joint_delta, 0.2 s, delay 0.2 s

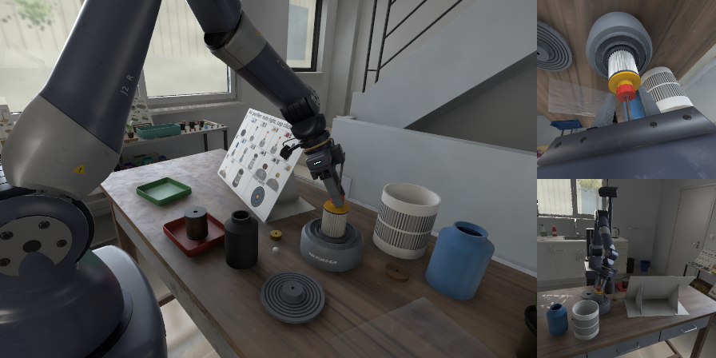R joints -4 39 85 -34 47 -98, 584 -56 159, 25 -40 -88, 84 55 -1, 43. Torso joints 570. Base. Camera 104 -372 438, 59 70 -40, 77 -64 3

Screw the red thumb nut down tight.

R562451585646301026500 B500500500
